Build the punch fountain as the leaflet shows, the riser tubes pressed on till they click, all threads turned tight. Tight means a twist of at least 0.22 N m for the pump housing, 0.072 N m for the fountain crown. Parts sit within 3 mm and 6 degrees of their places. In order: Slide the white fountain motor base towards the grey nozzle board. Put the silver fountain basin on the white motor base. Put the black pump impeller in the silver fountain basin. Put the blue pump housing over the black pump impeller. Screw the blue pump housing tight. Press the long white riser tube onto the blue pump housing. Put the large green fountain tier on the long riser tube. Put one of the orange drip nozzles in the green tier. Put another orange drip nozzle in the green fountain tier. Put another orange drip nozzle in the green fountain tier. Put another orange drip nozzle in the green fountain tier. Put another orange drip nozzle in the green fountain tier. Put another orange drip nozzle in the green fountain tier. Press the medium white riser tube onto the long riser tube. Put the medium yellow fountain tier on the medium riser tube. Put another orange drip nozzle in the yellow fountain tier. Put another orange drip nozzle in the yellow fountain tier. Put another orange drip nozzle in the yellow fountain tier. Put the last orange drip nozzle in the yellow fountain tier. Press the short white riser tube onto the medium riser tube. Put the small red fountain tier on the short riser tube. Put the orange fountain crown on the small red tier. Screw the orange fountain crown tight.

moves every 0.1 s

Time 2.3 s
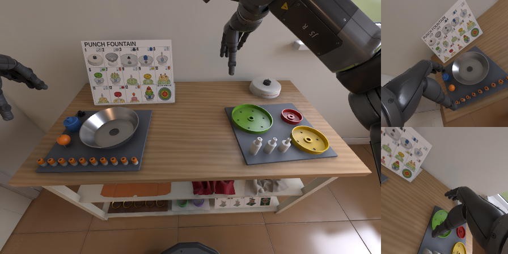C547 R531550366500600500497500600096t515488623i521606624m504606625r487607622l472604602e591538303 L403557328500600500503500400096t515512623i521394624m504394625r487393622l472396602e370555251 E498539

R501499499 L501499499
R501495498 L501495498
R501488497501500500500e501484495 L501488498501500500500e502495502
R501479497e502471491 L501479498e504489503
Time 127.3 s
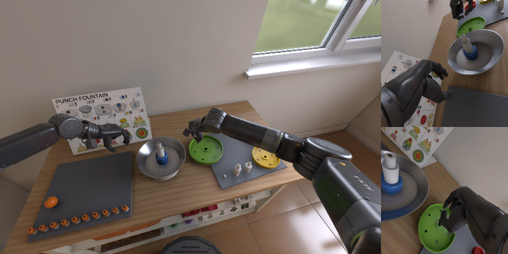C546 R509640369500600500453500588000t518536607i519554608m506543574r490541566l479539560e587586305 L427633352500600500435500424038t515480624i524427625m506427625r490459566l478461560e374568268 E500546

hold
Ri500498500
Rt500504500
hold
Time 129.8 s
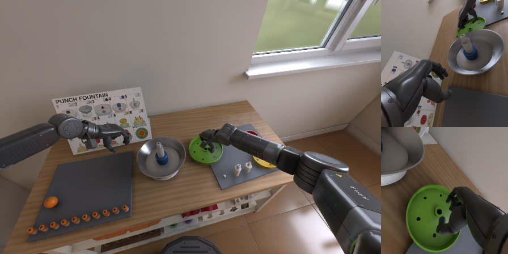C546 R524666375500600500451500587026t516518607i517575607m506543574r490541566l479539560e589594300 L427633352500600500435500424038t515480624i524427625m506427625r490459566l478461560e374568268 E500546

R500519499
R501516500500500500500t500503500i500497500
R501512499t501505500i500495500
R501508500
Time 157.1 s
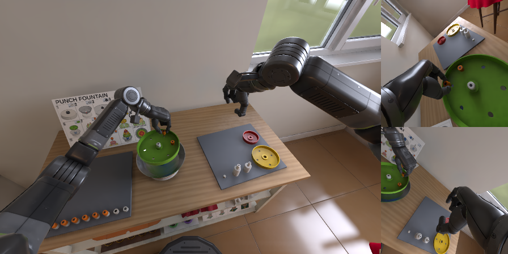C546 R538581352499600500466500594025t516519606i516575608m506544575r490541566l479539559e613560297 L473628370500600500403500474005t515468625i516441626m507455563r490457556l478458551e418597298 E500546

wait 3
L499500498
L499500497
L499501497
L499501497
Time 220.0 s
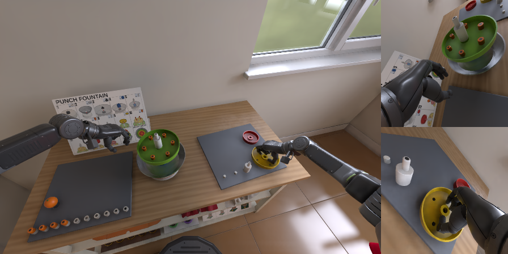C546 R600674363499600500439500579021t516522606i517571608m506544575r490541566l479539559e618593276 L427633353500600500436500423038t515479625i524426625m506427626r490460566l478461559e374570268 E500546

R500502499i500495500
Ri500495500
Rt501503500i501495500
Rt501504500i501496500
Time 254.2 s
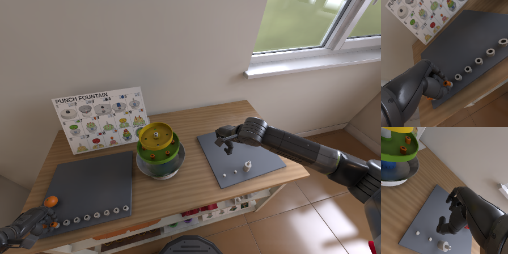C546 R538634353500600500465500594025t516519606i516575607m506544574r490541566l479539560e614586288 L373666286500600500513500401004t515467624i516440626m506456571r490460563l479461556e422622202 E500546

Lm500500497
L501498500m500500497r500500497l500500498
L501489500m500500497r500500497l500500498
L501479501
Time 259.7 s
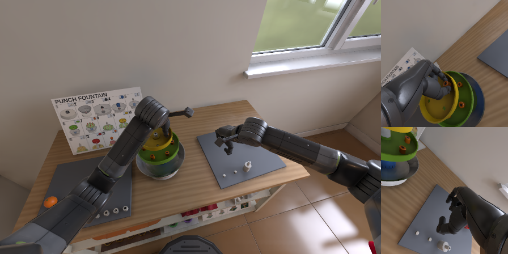C546 R538634352500600499465501594025t516519606i516575607m506544574r490541566l479539560e613586287 L478616357501600500513500401005t516468624i516441626m507455563r490457556l478459551e431612290 E500546

hold
Lt501495499i501504499
Lt499500500i500500501
Lt500501500i500499500
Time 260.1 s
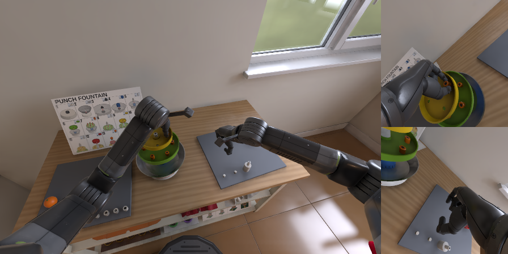C546 R538634352500600499465501594025t516519606i516575607m506544574r490541566l479539560e613586287 L478616357501600500513500401006t516469625i516440626m507455563r490457556l478459551e431612290 E500546

Lt500502500i500499500
Lt500502500i500498499
Lt500503500i499497500
hold
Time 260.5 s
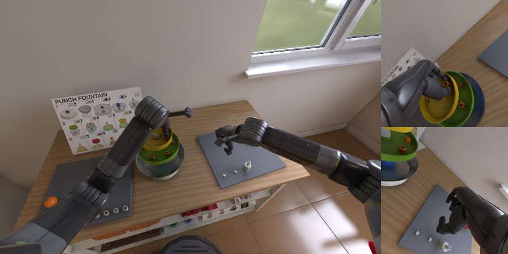C546 R538634352500600499465501594025t516519606i516575607m506544574r490541566l479539560e613586287 L478616357501600500513500401010t516471625i516438626m507455563r490457556l478459551e431612290 E500546

Lt500501500i500497500m500501505r500502504l500500503
Lt500499500m500501504r500501503l500501503
Lm500501507r500502507l501502506
Lr500501504l500501504
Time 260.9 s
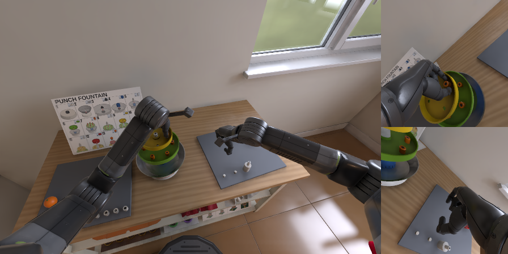C546 R538634352500600499465501594025t516519606i516575607m506544574r490541566l479539560e613586287 L478616357501600500513500401011t516472625i516435626m507456568r490459560l478460554e431612290 E500546

Lm499499504l500500503
L499494498t499500500m500500502r500500502l500500502
L497483497m500500502
L488477492500502500500t499502500i499498500m500500502r500500502
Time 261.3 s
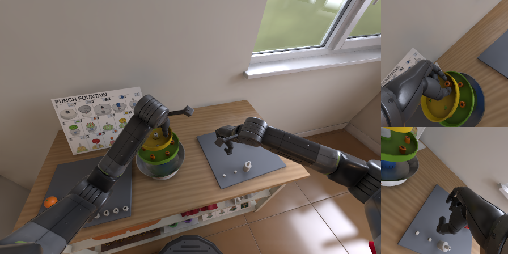C546 R538634352500600499465501594025t516519606i516575607m506544574r490541566l479539560e613586287 L478613357501600500513500401011t515471625i516435626m507456572r490460564l478460558e431611291 E500546

L474478483500505501500t500502500m500500502r500500502l500500501
L461485474500506501500
L453493469500507500500m500500501
L451501468499508500500l501501501
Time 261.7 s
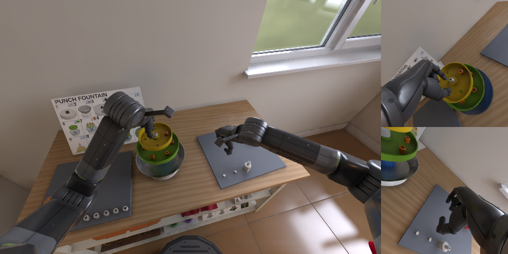C546 R538634352500600499465501594025t516519606i516575607m506544574r490541566l479539560e613586287 L463607348500600501505501400014t515473625i515433626m507456574r490460565l478460559e419611285 E500546

L451507468499508500500
L453514469499508500500
L455520470500508500500
L455523470500507500500
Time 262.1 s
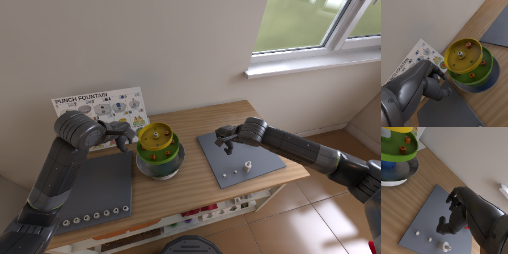C546 R538634352500600499465501594025t516519606i516575607m506544574r490541566l479539560e613586287 L444613335500600500493500400014t515473625i515433626m507456574r490460566l479461560e402614265 E500546

L456523471500507500500
L456524471500507500500
L456525471500507500500
L457525471500507501500
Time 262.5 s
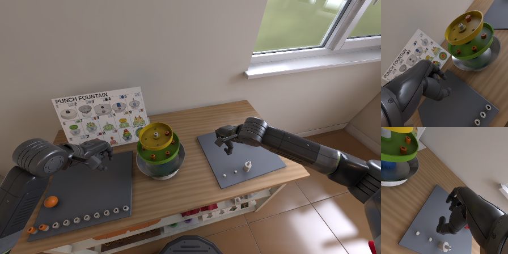C546 R538634353500600500465501594025t516519606i516575607m506544574r490541566l479539560e614586288 L426623323501600501482501402014t515473625i515433626m507456574r490460566l479461560e390610237 E500546

L457525471499507501500e496489442
L457524471499507500500e503491449
L456525471500507500500
L456525471500507501500
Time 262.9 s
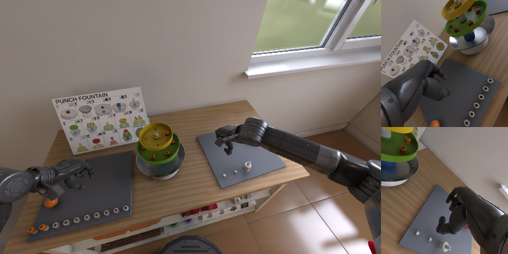C546 R538634353500600500465500594025t516519606i516575607m506544574r490541566l479539560e614586288 L407634311501600500472501404014t515473625i515433626m507456574r490460566l479461560e390606215 E500546

L457525472500507501500
L457524473500507501500
L457525472499508501500
L457525472499508501500
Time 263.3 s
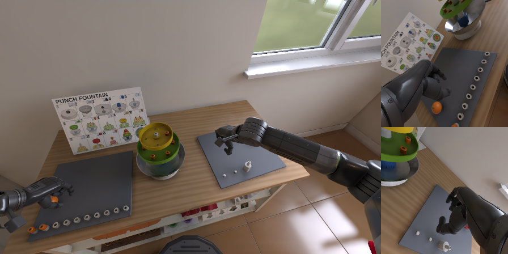C546 R538634353500600500465500594025t516519606i516575607m506544574r490541566l479539560e614586288 L388644299500600500462500407014t515473625i515433626m507456574r490460566l479461560e392602203 E500546

L457524472500507500500
L459523473500507500500
L461522474500507501500
L468518480500506501500
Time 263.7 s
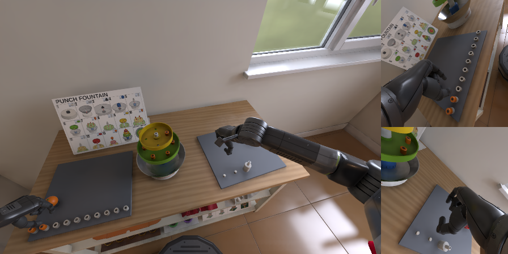C546 R538634353500600500465500594025t516519606i516575607m506544574r490541566l479539560e614586288 L371655288500600501453501412014t515473625i515433626m507456574r490460566l479461560e392600200 E500546

L478512486
L488506493499502501500
L495502497
L499500500
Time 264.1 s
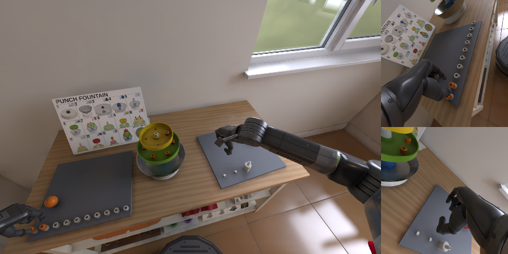C546 R538634353500600500465500594025t516519606i516575607m506544574r490541566l479539560e614586288 L364658283500600500450500414014t515473625i515433626m507456574r490460566l479461560e392600201 E500546

hold
L501499500500500500500
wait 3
L501499501
L502499502
L503499502
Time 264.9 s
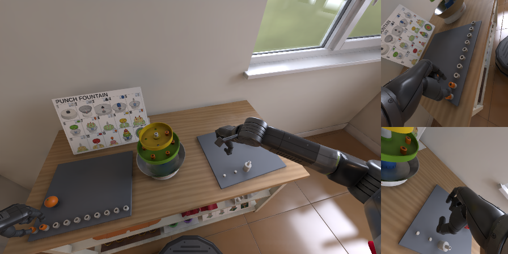C546 R538634353500600500465500594025t516519606i516575607m506544574r490541566l479539560e614586288 L364659284500600500450500414014t515473625i515433626m507456574r490460566l479461560e391600202 E500546

hold
hold
hold
L501509500
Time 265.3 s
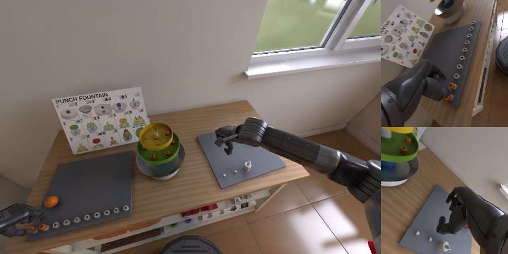C546 R538634353500600500465500594025t516519606i516575607m506544574r490541566l479539560e614586288 L365659284500600500450500414014t515473625i515433626m507456574r490460566l479461560e392600201 E500546

L501518500
L501519501
L500513501t500496500i501506500
L500507500500500500500t500494500i501508500
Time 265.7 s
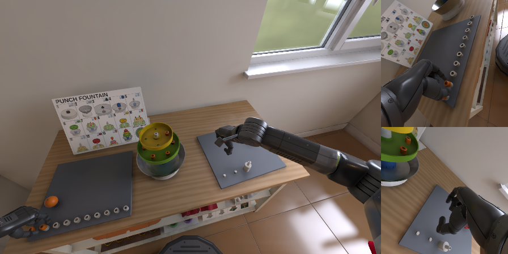C546 R538634353500600500465500594025t516519606i516575607m506544574r490541566l479539560e614586288 L365666284500600500450500414011t515472625i515436626m507456574r490460566l479461560e393603203 E500546

Li501508500
Lt500495500i501508500
Lt500499500i500504499
Lt500495498i501508497l500500499
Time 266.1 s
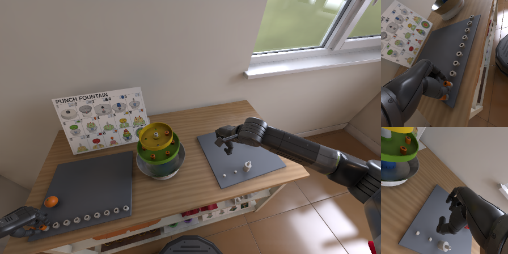C546 R538634353500600500465500594025t516519606i516575607m506544574r490541566l479539560e614586288 L365666284500600500449500414006t515469625i516440627m506456574r490460566l479461560e393603203 E500546

Lt501490497i502512496m500500497r500500497l500500498
Li502511496l501500497
Lm500500497r500500497
L501494500m500500497r500500497l501500497
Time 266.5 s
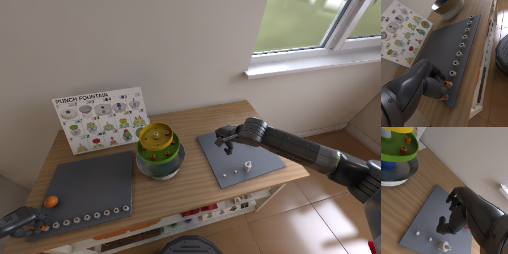C546 R538634353500600500465500594025t516519606i516575607m506544574r490541566l479539560e614586288 L365666284500600500450500414004t515468624i516441626m507456571r491460562l480461557e393603203 E500546

L501484500i501510497m500500497
L505475503500501500500m500500497r500500497l500500498
L511469509500502500500t501491497m500500497r499500497l500500498
L521469518500504500500
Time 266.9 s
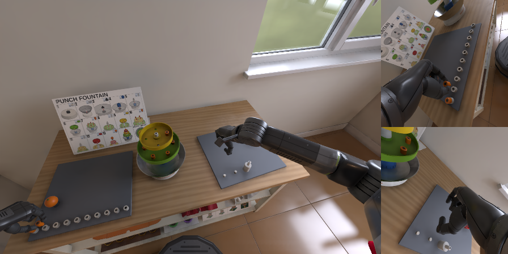C546 R538634353500600500465500594025t516519606i516575607m506544574r490541566l479539560e614586288 L367656286500600500448500415005t515468624i516441626m507456567r490460559l479461554e392600202 E500546

L531471526500506500500m500500497r500499498l500499498
L538474531500507500500
L540475533500507500500m500500497r500499498
L540476532500507500500
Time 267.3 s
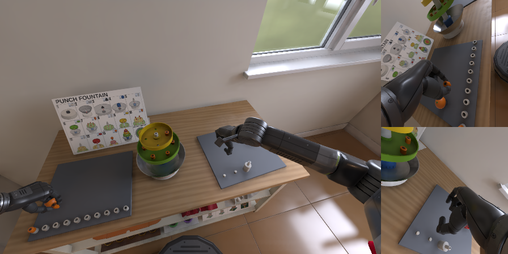C546 R538634353500600500465500594025t516519606i516575607m506544574r490541566l479539560e614586288 L383646298500600500440500420005t515468624i516441626m507456564r490459557l479460552e387599206 E500546

L540476532500507500500m500499498r499499499l500499499
L540475532500507499500
L539475531500507499500
L539475531500507500500r500498499l500499499
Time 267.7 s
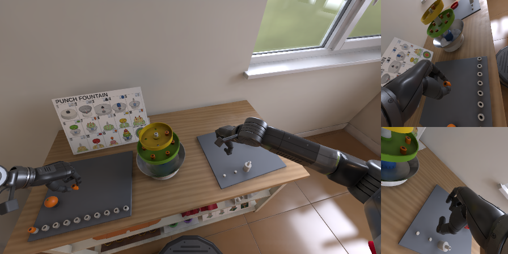C546 R538634353500600500465500594025t516519606i516575607m506544574r490541566l479539560e614586288 L399636312500600500432500427005t515468624i516441626m507455563r490458556l478459551e381596218 E500546

L540475532500508500500
L540475532501508499500
L539475532501507499500
L539475531501506499500
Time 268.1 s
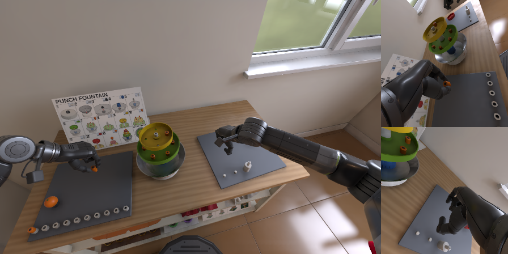C546 R538634353500600500465501594025t516519606i516575607m506544574r490541566l479539560e614586288 L415626325499600499424499435005t515468624i516441626m507455563r490457556l478458551e376591236 E500546

L539475532500507499500e507505551
L540475532500507499500e515512554
L540475532501507500500e520512555
L540475531501507500500
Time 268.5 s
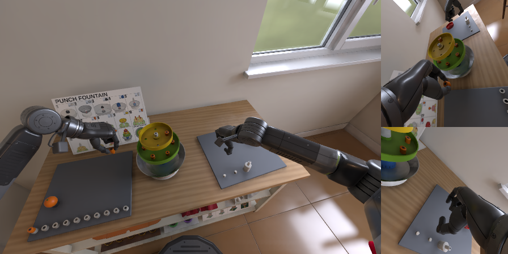C546 R538634352500600499465501594025t516519606i516575607m506544574r490541566l479539560e614586287 L431615338500600499418499443005t515468624i516441626m507455563r490457556l478458551e380594258 E500546

L540475531501507500500
L540475531500507499500
L539476531500507499500
L540481531501508500500
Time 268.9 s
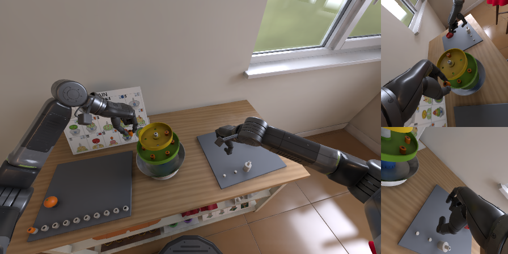C546 R538634352500600500465501594025t516519606i516575607m506544574r490541566l479539560e614586287 L448606351500600499412500452005t515468624i516441626m507455563r490457556l478458551e392594280 E500546

L541489532501508500500
L540499531501507500500
L537508528501506500500
L526514520501505500500
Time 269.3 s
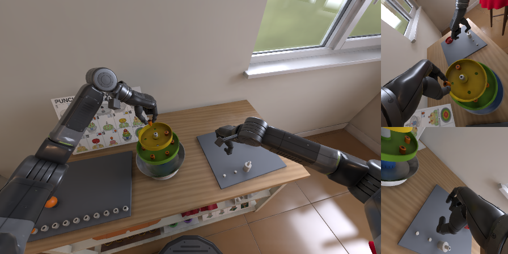C546 R538634352500600499465501594025t516519606i516575607m506544574r490541566l479539560e613586287 L464607364500600499408499461005t515468624i516441626m507455563r490457556l478458551e407591295 E500546

L513516510
L504513503
L500507499
hold
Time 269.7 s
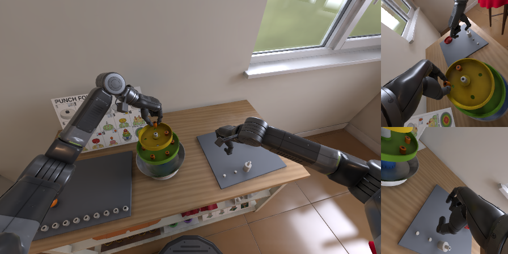C546 R538634352500600500465501594025t516519606i516575607m506544574r490541566l479539560e614586287 L466611366500600500407500462005t515468624i516441626m507455563r490457556l478458551e411593297 E500546

hold
hold
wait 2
L499499498
L498499497
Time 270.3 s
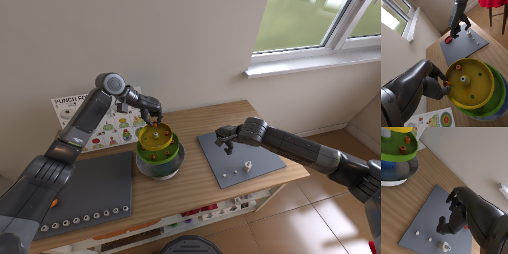C546 R538634352500600499465501594025t516519606i516575607m506544574r490541566l479539560e613586287 L466612366500600500407500462005t515468624i516441626m507455563r490457556l478458551e410593296 E500546

hold
hold
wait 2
L500500497
L500501496
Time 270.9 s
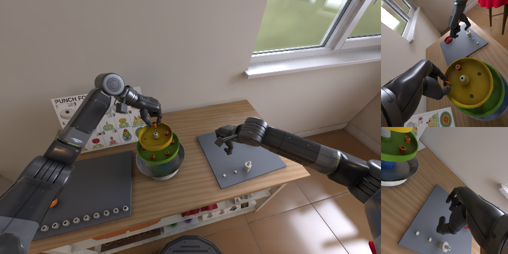C546 R538634352500600499465501594025t516519606i516575607m506544574r490541566l479539560e613586287 L465612365500600500407500462005t515468624i516441626m507455563r490457556l478458551e410593296 E500546

L499502496
L499502497
L499503498
L499504498
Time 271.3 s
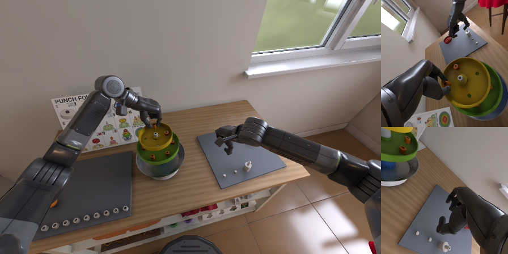C546 R538634352500600499465501594025t516519606i516575607m506544574r490541566l479539560e613586287 L465613364500600500407500462005t515468624i516441626m507455563r490457556l478458551e409594295 E500546

L500505499
L500505499
L500504499
L500503499
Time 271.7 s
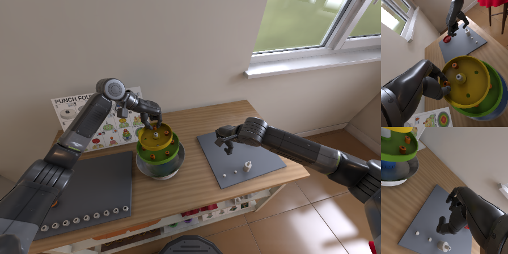C546 R538634352500600499465501594025t516519606i516575607m506544574r490541566l479539560e613586287 L465615364500600500407500462005t515468624i516441626m507455563r490457556l478458551e409595294 E500546

L500501499
hold
hold
Lt500495499i501506498
Lt500499500i500501500
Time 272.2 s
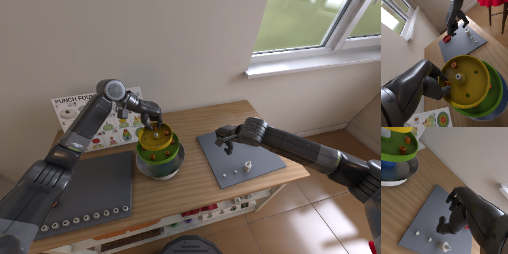C546 R538634352500600499465501594025t516519606i516575607m506544574r490541566l479539560e613586287 L465616364500600500407500462005t515468624i516441626m507455563r490457556l478458551e409595294 E500546

Lt500501500i500499500
Lt500501500i500498500
Lt500502500i500498500
Lt500503500i499497500
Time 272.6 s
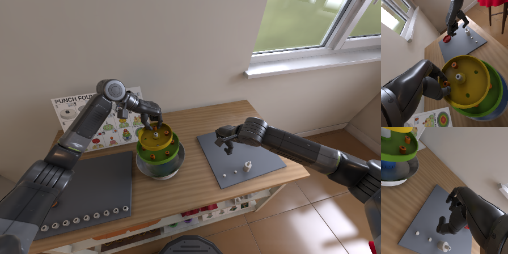C546 R538634352500600499465501594025t516519606i516575607m506544574r490541566l479539560e613586287 L465616364500600500407500462008t515470624i516439626m507455563r490457556l478458551e409595294 E500546

Lt500503500
Lt500501500i499496500m500500502r500501502l500501501
Lt500499500i500498499m500501507r500502506l501502505
Lm500501505r500502504l500501504
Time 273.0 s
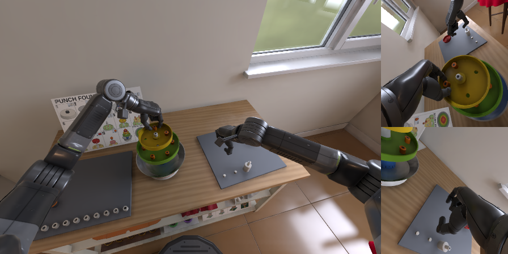C546 R538634352500600499465501594025t516519606i516575607m506544574r490541566l479539560e613586287 L465616364500600500407500462012t515472624i515435626m507455565r490458558l478460552e409595294 E500546

L499494498m499501507r500503504l501501506
L498484497m499500505r500501505
L490478492500499500500t500502500i500498500m500500505l501501504
L476480481500498500500r500499503l500500502
